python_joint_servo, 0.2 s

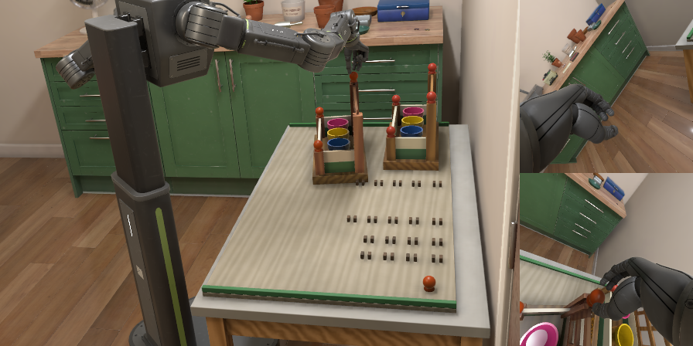R joints 65 16 -64 63 52 -60 21, 666 -47 278, -5 3 -100, 93 38 -4, 30, tips 13 18 104, 20 61 106, 5 61 105, -9 34 55, -18 33 50. L joints -52 26 54 132 45 -65 12, 241 496 248, -1 3 -100, -90 -43 0, 16, tips 12 -25 105, 20 -53 106, 5 -54 105, -8 -34 56, -18 -33 50. Torso joints 864. Base. Camera -662 -1671 910, 45 79 -43, 84 -54 -10
right.servo_j([1.142, 0.283, -1.122, 1.098, 0.901, -1.054, 0.369])
right.gripper.move(0.030)
right.move_thumb(0.013, 0.018, 0.104)
right.move_index(0.020, 0.061, 0.106)
right.move_middle(0.005, 0.061, 0.105)
right.move_ring(-0.009, 0.034, 0.055)
right.move_little(-0.018, 0.033, 0.050)
left.servo_j([-0.903, 0.457, 0.935, 2.308, 0.783, -1.129, 0.211])
left.gripper.move(0.016)
left.move_thumb(0.012, -0.025, 0.105)
left.move_index(0.020, -0.053, 0.106)
left.move_middle(0.005, -0.054, 0.105)
left.move_ring(-0.008, -0.034, 0.056)
left.move_little(-0.018, -0.033, 0.050)
torso.move(0.864)
base.move(0.000, 0.000, 0.000)

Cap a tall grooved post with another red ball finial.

right.servo_j([1.140, 0.290, -1.130, 1.122, 0.871, -1.050, 0.389])
right.gripper.move(0.016)
right.move_thumb(0.013, 0.025, 0.104)
right.move_index(0.020, 0.053, 0.106)
right.move_middle(0.005, 0.053, 0.105)
right.move_little(-0.017, 0.033, 0.049)
left.gripper.move(0.015)
left.move_middle(0.004, -0.054, 0.105)
left.move_ring(-0.008, -0.034, 0.055)
